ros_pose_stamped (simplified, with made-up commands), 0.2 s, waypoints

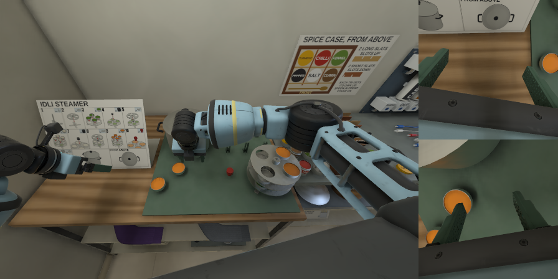R 537 -28 97, 21 -4 -98, -20 -98 0, 70. L 530 304 162, 46 -22 -86, -43 -90 0, 110. Base. Head -12 45. Camera 165 -17 572, 69 -15 -71, -21 -98 0
right_pose: {position: {x: 0.5373, y: -0.0282, z: 0.0967}, orientation: {x: 0.989, y: -0.099, z: 0.105, w: 0.012}}
right_gripper: {position: 0.0695}
left_pose: {position: {x: 0.5304, y: 0.3038, z: 0.1617}, orientation: {x: 0.941, y: -0.213, z: 0.256, w: 0.058}}
left_gripper: {position: 0.1100}
base: {forward: 0.0000, left: 0.0000, turn_left: 0.000}
head: {pan: -0.211, tilt: 0.783}

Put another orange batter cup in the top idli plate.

right_pose: {position: {x: 0.5459, y: 0.0131, z: 0.0810}, orientation: {x: 0.988, y: -0.099, z: 0.118, w: 0.012}}
left_pose: {position: {x: 0.5304, y: 0.3039, z: 0.1627}, orientation: {x: 0.941, y: -0.213, z: 0.256, w: 0.059}}
base: {forward: -0.0002, left: 0.0001, turn_left: 0.000}
